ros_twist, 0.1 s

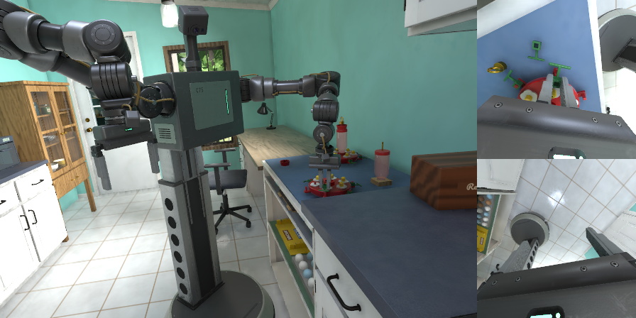R 316 -471 309, 0 0 -100, 0 -100 0, 110. L 485 206 80, 0 0 -100, -98 -21 0, 15. Base. Camera 893 -768 481, -63 73 -25, 77 63 -10

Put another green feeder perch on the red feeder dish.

right_twist: {linear: {x: 0.000, y: 0.000, z: 0.000}, angular: {x: 0.00, y: 0.00, z: 0.00}}
right_gripper: {position: 0.110}
left_twist: {linear: {x: 0.001, y: -0.004, z: -0.029}, angular: {x: 0.00, y: 0.00, z: 0.00}}
left_gripper: {position: 0.008}
cmd_vel: {linear: {x: 0.000, y: 0.000}, angular: {z: 0.00}}
